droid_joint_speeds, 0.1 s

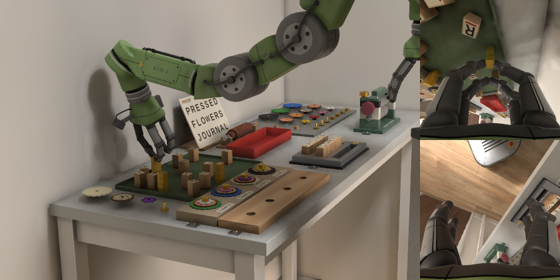R joints -10 -62 96 84 105 165 44, 341 -153 176, 0 0 -100, 34 94 0, 126, tips 18 -74 147, 18 74 147, -18 74 147, -18 -74 147. L joints 43 27 21 54 72 -139 -145, 500 477 61, 11 -32 -94, 94 33 0, 9, tips 18 12 147, 18 -13 147, -18 -6 146, -18 5 146. Torso joints 726. Base. Camera -1139 847 497, 93 -28 -24, -30 -95 -3

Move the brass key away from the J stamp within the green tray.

[0.00, 0.00, 0.00, 0.00, 0.00, 0.00, 0.00, 0.00, 0.000, 0.000, 0.000, 0.000, 0.000, 0.000, 0.000, 0.000, 0.000, 0.000, 0.000, 0.000, 0.00, 0.00, 0.00, 0.00, 0.00, 0.00, 0.00, 0.91, 0.000, 0.000, 0.000, 0.000, 0.000, 0.000, 0.000, 0.000, 0.000, 0.000, 0.000, 0.000, 0.000, 0.000, 0.000, 0.00]
